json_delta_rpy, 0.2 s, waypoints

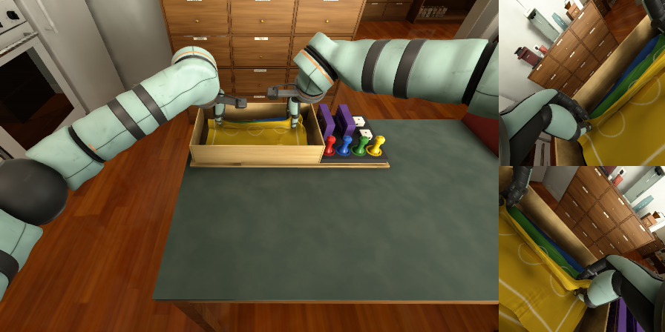R 719 -105 49, -11 0 -99, 99 -2 -11, 0, tips 10 38 102, 19 46 104, 4 50 105. L 739 77 45, 6 0 -100, -100 2 -6, 0, tips 12 -36 103, 18 -46 105, 4 -46 104. Base. Head 0 28. Camera 268 0 401, 66 0 -75, 0 -100 0

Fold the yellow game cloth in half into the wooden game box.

{"right": {"position": {"x": 0.1, "y": 0.2, "z": 0.2}, "rotation": {"roll": 0.1, "pitch": -1.0, "yaw": 0.0}, "grip": 0.52, "thumb": {"thumb_x": 2.1, "thumb_y": -25.7, "thumb_z": 2.5}, "index": {"index_x": -1.6, "index_y": 20.4, "index_z": 1.8}, "middle": {"middle_x": -0.1, "middle_y": 15.9, "middle_z": 0.5}}, "left": {"position": {"x": 0.0, "y": 0.0, "z": 0.2}, "rotation": {"roll": -0.7, "pitch": -0.3, "yaw": 0.0}, "grip": 0.35, "thumb": {"thumb_x": 0.6, "thumb_y": 17.2, "thumb_z": 1.5}, "index": {"index_x": -0.1, "index_y": -14.1, "index_z": 0.4}, "middle": {"middle_x": 0.0, "middle_y": -13.2, "middle_z": 0.9}}, "base": {"forward": 0.0, "left": 0.5, "turn_left": 0.0}}
